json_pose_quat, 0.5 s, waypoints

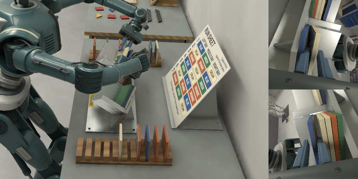R 410 -23 168, -40 71 -58, 82 0 -57, 19. L 434 196 153, -40 -71 -58, -82 -1 57, 18. Base. Camera 376 -1442 982, 6 84 -54, 100 -3 7
{"right": {"position": [0.410, -0.023, 0.168], "rotation": [0.451, -0.705, -0.543, -0.065], "gripper": 0.019}, "left": {"position": [0.434, 0.196, 0.153], "rotation": [0.453, 0.706, -0.540, 0.065], "gripper": 0.018}, "base": [0.000, 0.000, 0.000]}

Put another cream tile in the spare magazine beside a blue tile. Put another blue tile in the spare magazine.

{"right": {"position": [0.436, -0.072, 0.201], "rotation": [0.438, -0.707, -0.553, -0.059], "gripper": 0.018}, "left": {"position": [0.443, 0.242, 0.180], "rotation": [0.430, 0.706, -0.559, 0.062]}}
